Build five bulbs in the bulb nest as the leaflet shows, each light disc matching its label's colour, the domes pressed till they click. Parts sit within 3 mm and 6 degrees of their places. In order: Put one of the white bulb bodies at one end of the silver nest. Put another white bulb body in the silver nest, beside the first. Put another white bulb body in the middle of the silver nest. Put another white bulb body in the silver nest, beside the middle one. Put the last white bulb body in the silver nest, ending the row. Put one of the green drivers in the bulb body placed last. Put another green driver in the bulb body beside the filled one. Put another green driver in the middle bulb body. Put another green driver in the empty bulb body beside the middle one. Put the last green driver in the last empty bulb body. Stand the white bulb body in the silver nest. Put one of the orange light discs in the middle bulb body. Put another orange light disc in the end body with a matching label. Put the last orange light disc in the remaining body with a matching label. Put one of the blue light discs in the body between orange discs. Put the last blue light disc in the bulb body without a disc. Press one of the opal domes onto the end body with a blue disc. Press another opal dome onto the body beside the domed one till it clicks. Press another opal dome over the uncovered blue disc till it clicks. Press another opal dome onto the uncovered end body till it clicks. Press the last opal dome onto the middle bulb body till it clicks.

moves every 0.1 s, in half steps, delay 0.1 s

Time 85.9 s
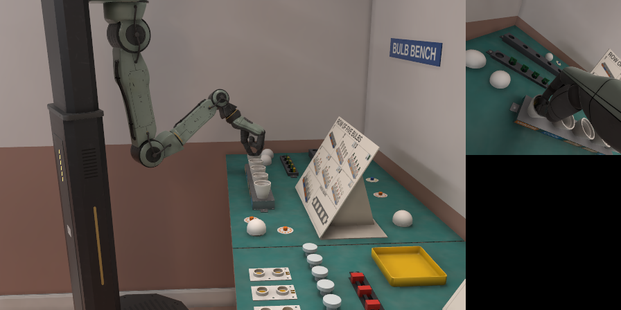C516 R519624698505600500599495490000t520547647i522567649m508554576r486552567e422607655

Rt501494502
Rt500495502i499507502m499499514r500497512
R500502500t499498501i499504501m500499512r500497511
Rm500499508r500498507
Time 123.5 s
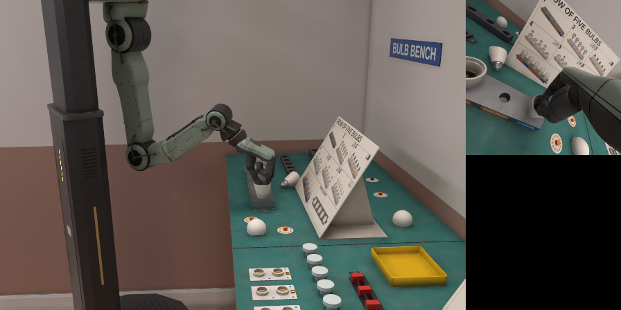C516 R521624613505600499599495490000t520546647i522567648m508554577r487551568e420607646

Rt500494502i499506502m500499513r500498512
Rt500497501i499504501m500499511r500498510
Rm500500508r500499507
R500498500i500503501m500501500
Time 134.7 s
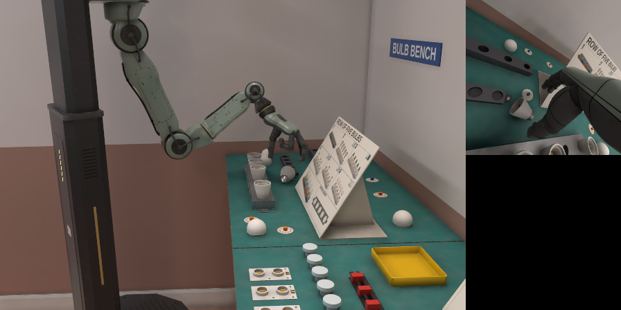C516 R547617671496599490591500459098t520499649i531617650m508617650r487549579e448601661

R510502520469500515500t500505500i500490500m500489500
R508504520469500515500t500504500i500496500m500495500
R508504520468498514500i500496500m500496500
R508506520468498514500t500502500i500499500m500499500
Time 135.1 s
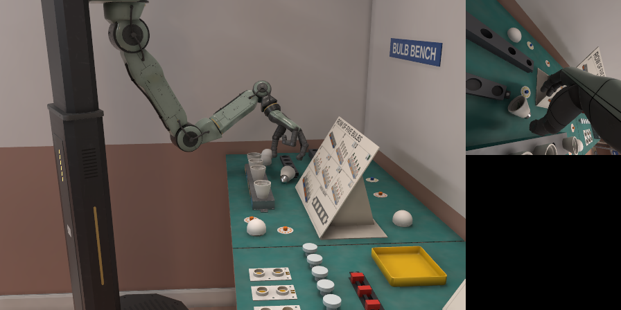C516 R549617674485593467591500459077t520509649i531605650m508604650r487549579e456596669

R507510517468500514500t500511500i499495500m500494500r500500498
R507512517469500515500t500501500i500499500m500499500r500500501
R507514515469498515500t500504500i500497500m500497500r500500501
R505518515469498515500t500495500i501500500m500502500
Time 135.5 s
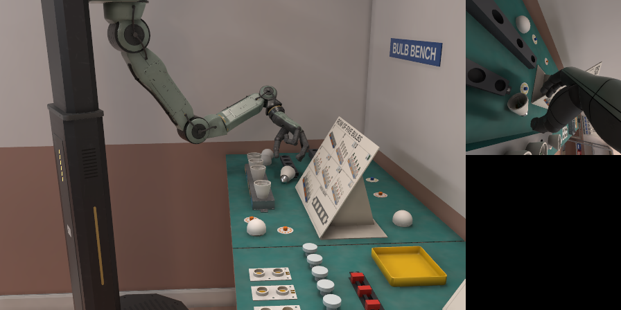C516 R550619677475580445591500459066t520516649i530602650m508600650r487549578e462591677

R504520512468500512500m500501500
R505520510470500513500
R504524508475498512500
R502526505480498508500
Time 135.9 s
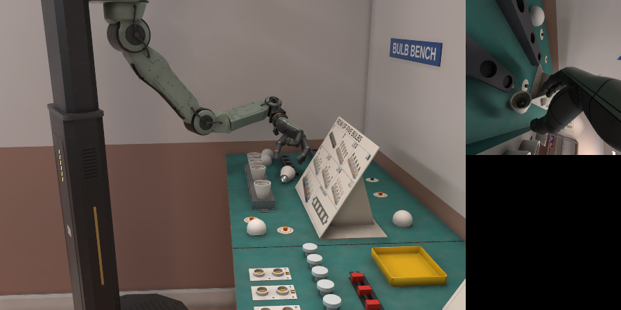C516 R551622679468561427591500459071t520511649i531602650m508601650r487549580e468584684

R499516502490500505500
R500504500497500501500
hold
hold
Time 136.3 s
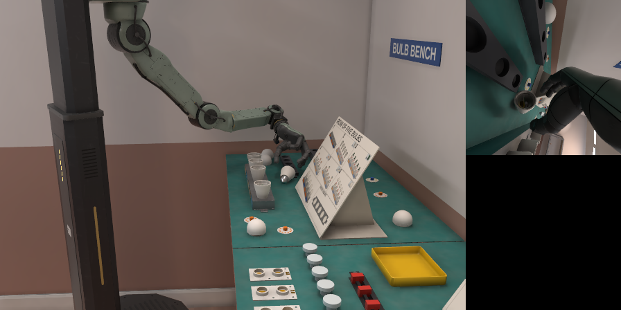C516 R551625679465552422591500459071t520511649i531602650m508601650r487549580e471581687

R500518500499500502500
R500536500497500501500
R500544500496500501500
R501542503495500502500
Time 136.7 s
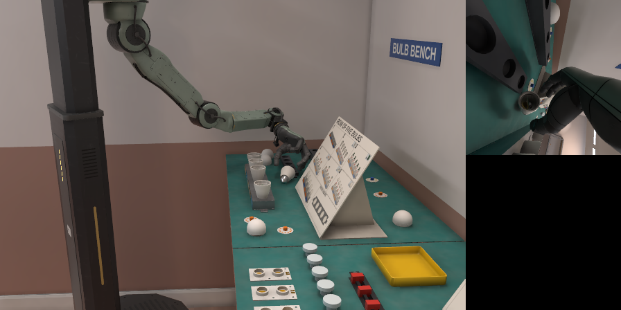C516 R551629679465551421591500460071t520511649i531602650m508601650r487549580e472580688

R501532503
R500520500498498499500
R500510500
R500504500500500500500
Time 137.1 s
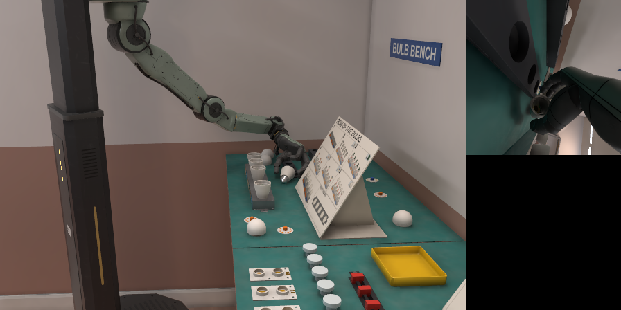C516 R551636679465548419592500460071t520511649i531602650m508601650r487549580e475575691

hold
Rt500502500i499499500m500498500
Rt500505500i499495500m500495500
Rt500508500i500492500m500492500
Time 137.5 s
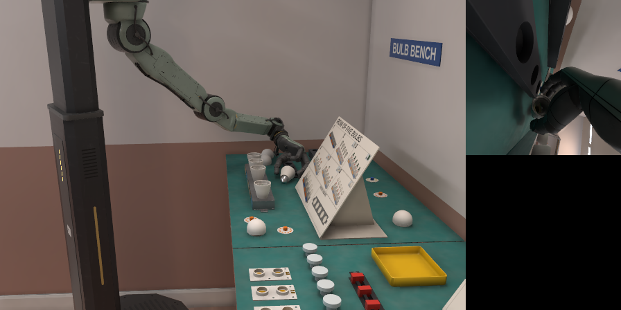C516 R551637679465547419592500460070t520512649i531601650m508601650r487549580e476574691

Rt500510500i500490500m500490500
Rt500511500i500489500m500489500
Rt500510500i500489500m500489500
Rt499497500i500494500m499500500
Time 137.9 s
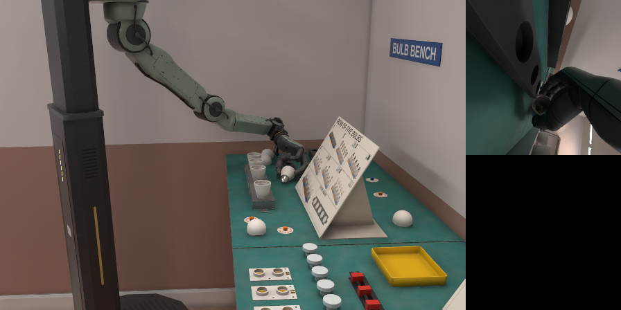C516 R551637679465548419592500460049t520521649i531590650m508590650r487549580e476575691

Rt500505499i500498499m500498499r500500499
Rt501513497i499496498m500496498r500500496
Rt502521496i499494498m500492497
Rt501518497m500492498r500500496
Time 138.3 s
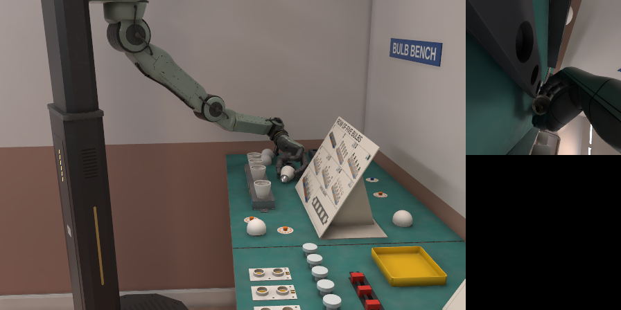C516 R551637679465548419592500460048t520522648i531588650m508589650r487549577e476575691

Rt501518497i499490499m500490498r500500497
Rt501517497r500500497
Rr500500497
Rr500501497
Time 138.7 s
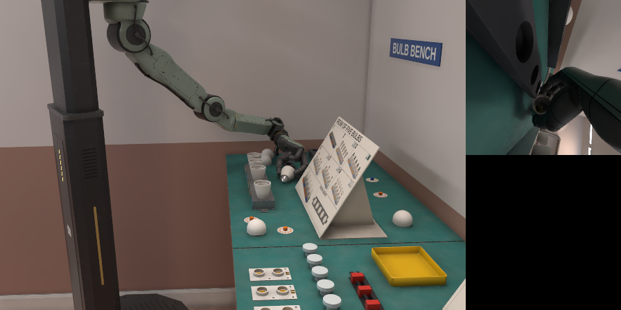C516 R551637679465548419592500460046t520523648i531588650m508588650r487549573e476575691

R500496500
R500478500r500501497
R498458499
R496444499503500499500r500501497
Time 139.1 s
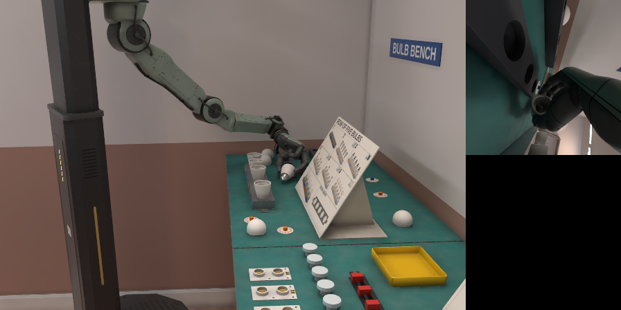C516 R551633679465548419592500460046t520522648i531588650m508588650r487550570e475576690

R497438497505502498500
R496440492510504495500
R494448487514504490500
R491452484515504488500r500501500
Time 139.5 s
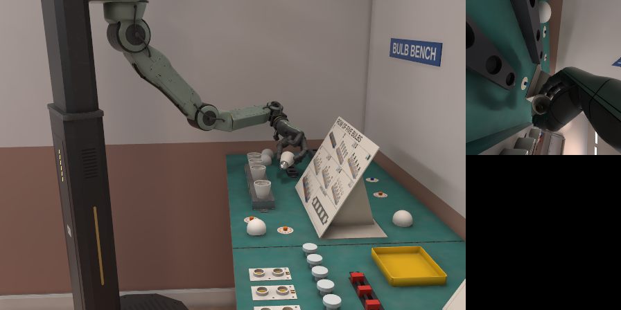C516 R550621678466555423591499459046t520522648i531588650m508588650r487551568e470582686

R486454478517506489500
R480458472521506488500
R477462464522506485500
R473466457525508483500
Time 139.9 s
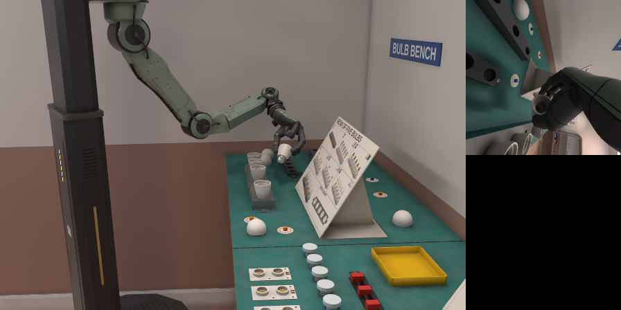C516 R547612674470569434589497455046t520522648i531588650m508588650r487552568e465588680

R469472451527508482500
R467478448527508482500
R467482448529508483500
R467484450530508481500
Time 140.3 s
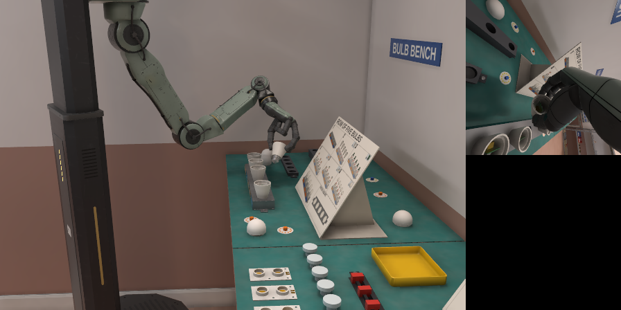C516 R540607664478586453586495450046t520522648i531588650m508588650r487552568e457595671

R467484450528508480500
R467484450528508480500
R465484449529508483500
R465484448529508483500
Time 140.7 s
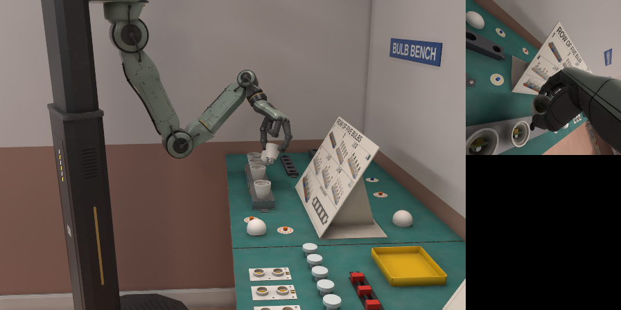C516 R533604654490597476582494444046t520522648i531588650m508588650r487552568e448601661

R466486446530508481500
R462492444530508481500
R461500442530508481500
R464522445528508480500
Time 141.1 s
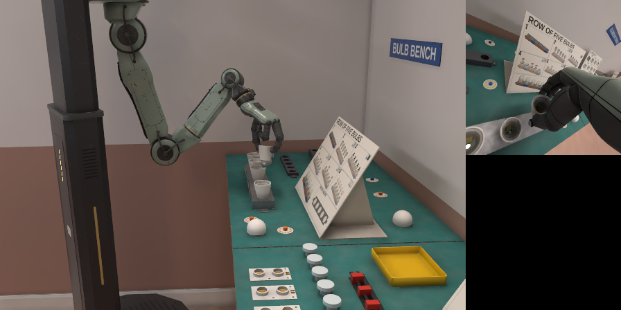C516 R526601642504600500578497438046t520522648i531588650m508588650r487552568e438604652

R468544453527508482500
R478552471522506486500
R489548488515504488500
R497532497506502494500
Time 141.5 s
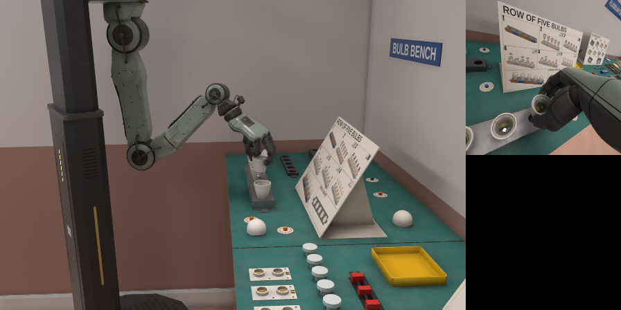C516 R521610635516597518575500434046t520522648i531588650m508588650r487552568e419607649

hold
hold
R500500500500500500500
hold
hold
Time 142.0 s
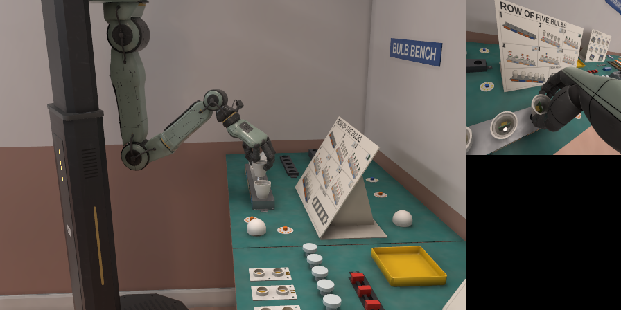C516 R521613635518596520575500434046t520522648i531588650m508588650r487552568e414607649

R500518500
R500534500
R498534499
R498524499
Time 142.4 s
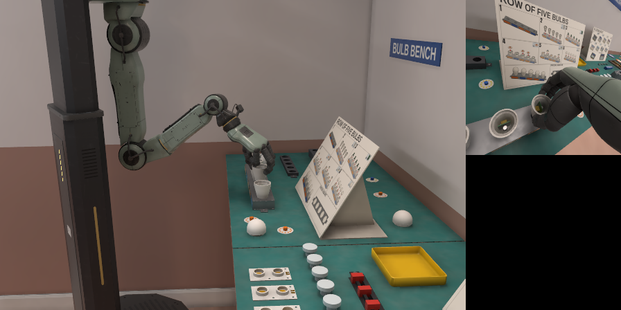C516 R521618635518596520575500434046t520522648i531588650m508588650r487552568e412607649

R500520500
R500520500
R500522500
R500518500
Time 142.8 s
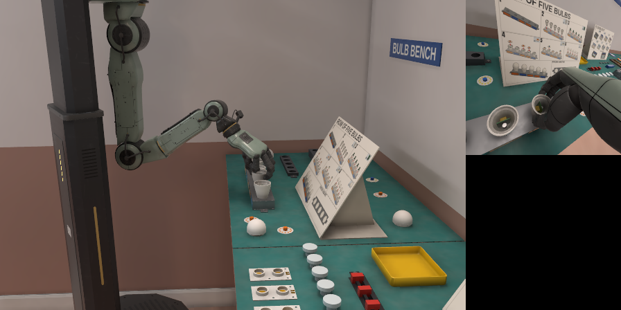C516 R521623634518596520575500434046t520522648i531588650m508588650r487552568e409607650

hold
R500502500t502518497m499490497
hold
hold
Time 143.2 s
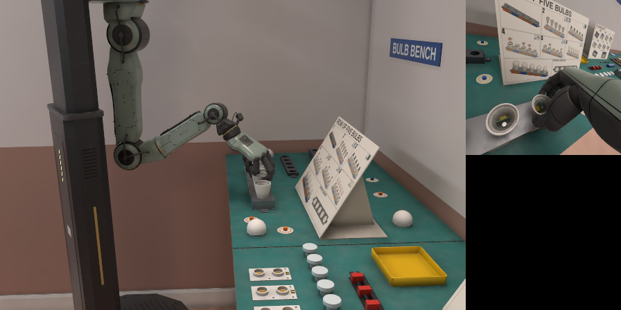C516 R521624634518596520575500434046t520522648i531588650m508588650r487552568e408607650

Rt501513498i499493499m500493498
Rt500505500i500498500m500498500
Rt499500500i500501500m500501500
Rt500499500
Ri500501500m500501500
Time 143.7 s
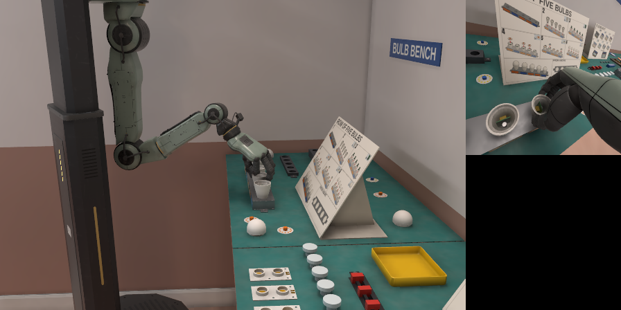C516 R521624634518596520575500434049t520521649i531589650m508589650r487552568e408607650

Rt500499500i500501500m500501500
Rt500498500i500503500m500503500
Rt500494500i500508500m500507500r500499503
Rt499494500m500507500r500498507
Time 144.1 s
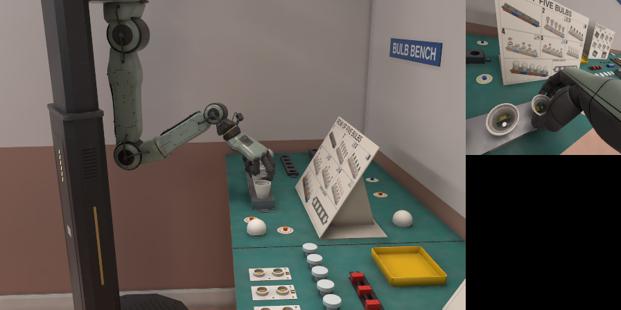C516 R521624634518596520575500434054t520519649i531591650m508592650r487552568e408607650

Rt499496500r500497508
Rr500498508
hold
Rr500500503
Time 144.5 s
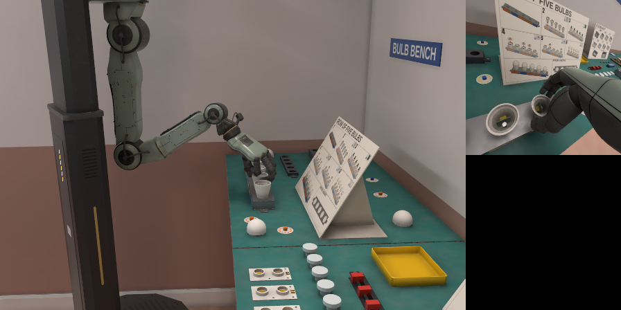C516 R521624634518596520575500434064t520514649i531598650m508598650r487548577e408607650

Rt500501500
Rr500500501
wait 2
R500500500497486503500
R502498501491472507500t500498500i500502500m500502500
R504496501488468509500
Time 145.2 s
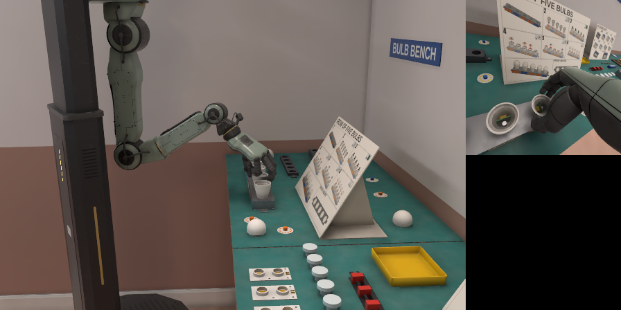C516 R521624634516597520578500437064t520515649i531598650m508598650r487548580e408607650

R504496501487466508500
R503496503487466506500
R503496503487468506500
R501496503487468506500
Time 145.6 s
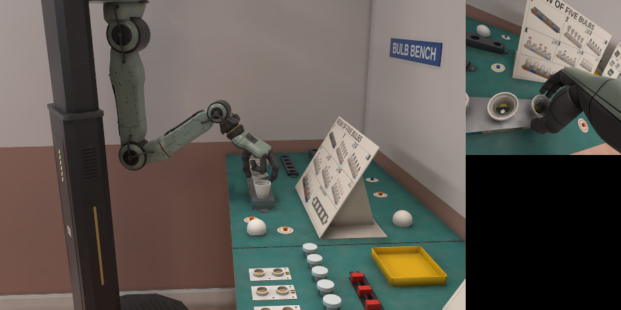C516 R521624635506599513591500459067t519513649i531599650m508599650r487548580e413607649

R501496503486468504500
R501498503487468502500
R501498503489468502500
R499498502493466502500
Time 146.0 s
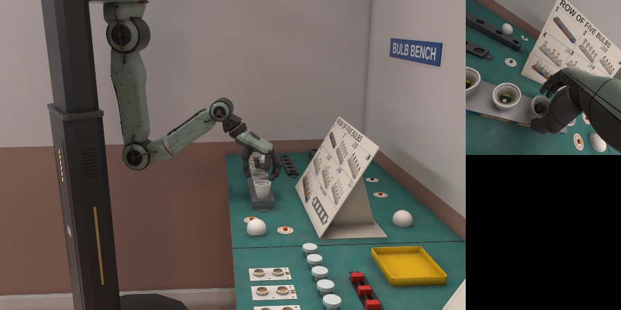C516 R521623635501600503598499483067t519513649i531599650m508599650r487548580e416607649

R500498500497466501500
R501500498500468500500
R500500500500468500500
R500500500500468500500
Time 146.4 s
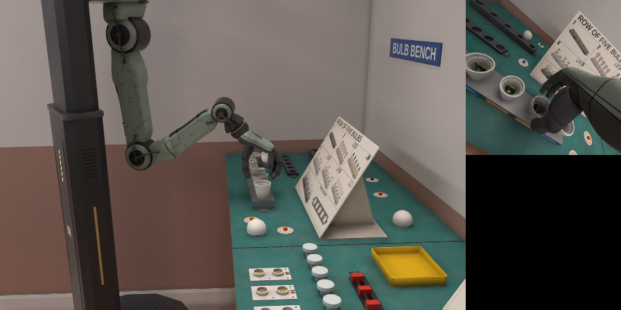C516 R521623635500600500600500508067t519513649i531599650m508599650r487548580e419607648

R500500500500468500500
R500500500500468500500
R500500500502468501500
R500500500502468501500
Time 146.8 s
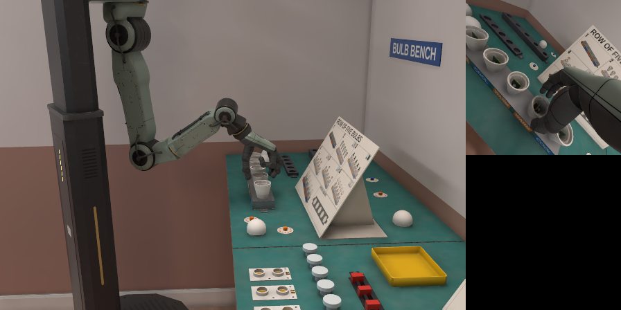C516 R521623635500600499594500533067t519513649i531599650m508599650r487548580e423607646

R500498500500468500500
R500500500500468500500
R500500500500470500500
R500500500499480502500
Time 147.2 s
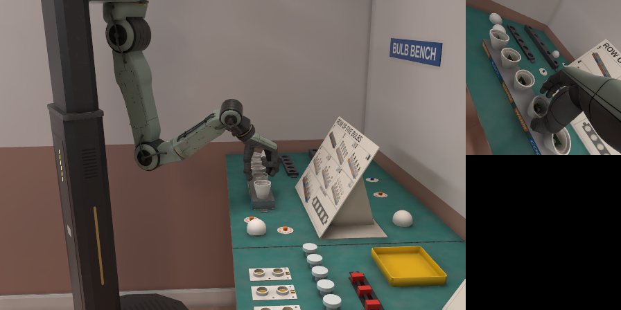C516 R521623635501600500583499556067t519513649i531599650m508599650r487548580e428606643

hold
R500500500502500501500
Rt500502500i500499500m500498500
Rt500506500i500495500m500495500
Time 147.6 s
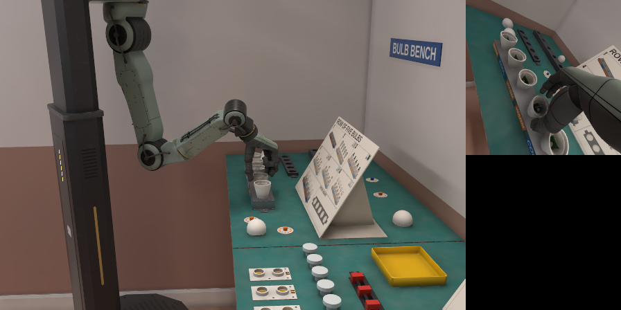C516 R521623635500600500578500563067t519513649i531599650m508599650r487548580e431606642

Rt500509500i500492500m500491500
Rt500511500i500490500m500489500
Rt500504500i500495500m500495500
Rt500498500i500494500
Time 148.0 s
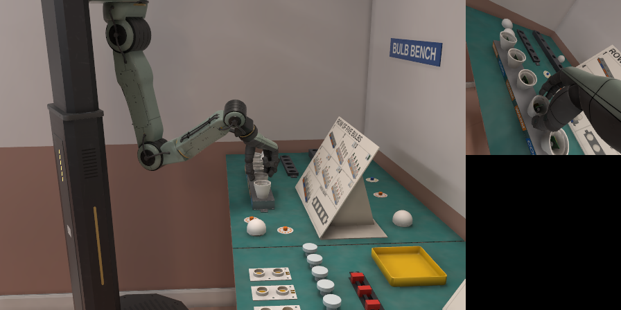C516 R521623635500600500578500563051t520521649i531592650m508591650r487548580e431606642

Rt500503499i499497499m500498499
Rt501509499i499496499m500496499r500500497
R500500500500502500500t501515498i499496499m500494498r500500496
R500500500500514500500t501513498
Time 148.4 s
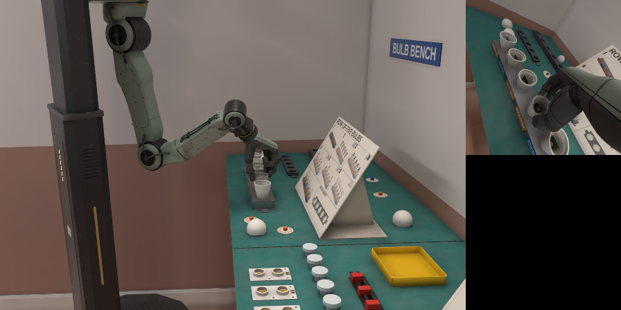C516 R521623635500600500578500562049t520521649i531590650m508589650r487548578e431606642

R500500500500528500500t501513498i499493499m500493498r500500497
R499498502500534500500r500500497
R499498502500536500500r500500497
R500500500498536499500r500501497
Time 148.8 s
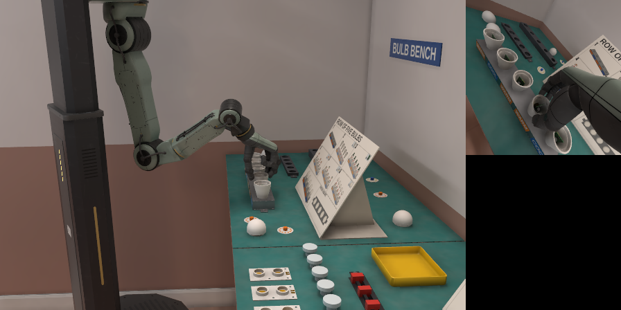C516 R521623635500600501590500545048t520522649i531590650m508589649r487548574e427606644

R500500500498534499500t500513498r500501497
R500498500501534498500
R499500502500534500500r500501497
R500500500500534500500
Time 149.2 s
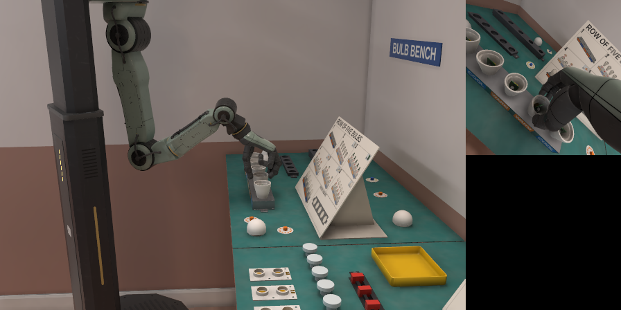C516 R521623635500600500598500519048t520522649i531590650m508589649r487549570e421607647

R500500500500534500500
R500500500498534499500r500502498
R500498500498534499500
R499500502500536500500
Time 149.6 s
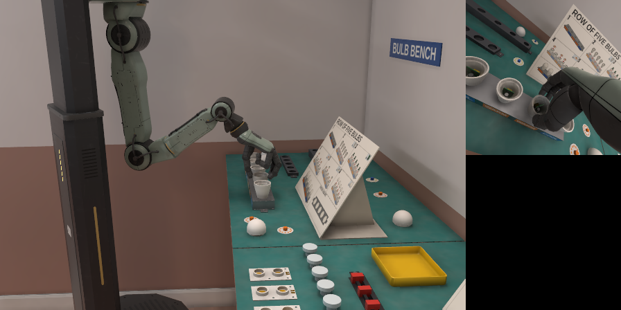C516 R521623635500600500600500492048t519522649i531590650m508589649r487551568e418607648

R499500502500536500500
R500500500500534500500
R500500500500534500500
R500500500500534500500
